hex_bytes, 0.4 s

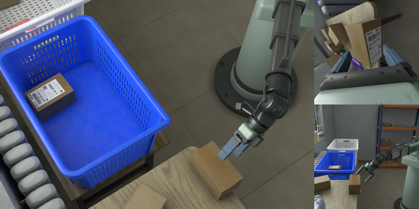R 280 1348 574, -53 74 -42, 61 68 42, 94. Camera 2202, 3 87 49, 100 -3 0

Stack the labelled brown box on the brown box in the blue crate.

8296F78374B36BF855000
